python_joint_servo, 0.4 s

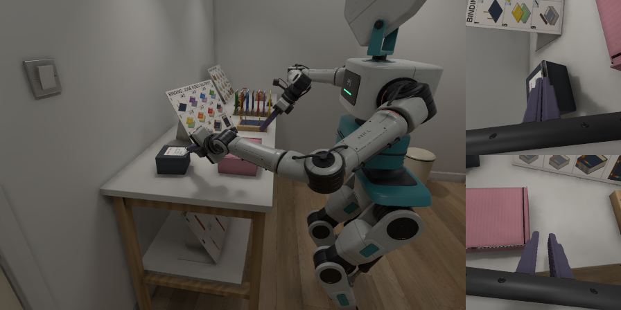R joints 86 40 -88 134 -127 101 104, 443 -152 914, 57 -11 -82, -22 -98 -2, 18. L joints 59 36 -62 76 -94 27 -87, 709 101 895, 66 -63 -41, -58 -8 -81, 0. Torso joints 309. Base. Camera 407 957 1289, 14 -89 -42, -99 -16 1
right.servo_j([1.501, 0.693, -1.530, 2.346, -2.213, 1.759, 1.811])
right.gripper.move(0.018)
left.servo_j([1.023, 0.636, -1.087, 1.322, -1.649, 0.476, -1.512])
left.gripper.move(0.000)
torso.move(0.309)
base.move(0.000, 0.000, 0.000)

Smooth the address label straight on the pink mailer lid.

right.servo_j([1.521, 0.704, -1.509, 2.316, -2.157, 1.714, 1.697])
left.servo_j([1.053, 0.652, -1.089, 1.356, -1.673, 0.502, -1.455])
